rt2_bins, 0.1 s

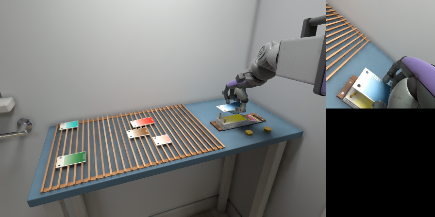R 711 -228 74, 0 0 -100, 100 -1 0, 19, tips 16 21 105, 17 75 105, 7 35 83, -9 31 75, -18 31 67. Base. Camera 192 208 396, 84 -29 -45, -33 -94 -1

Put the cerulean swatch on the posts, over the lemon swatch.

0 128 125 127 128 128 128 208 128 128 128 128 128 128 128 128 128 128 128 128 128 128 128 128 128 128
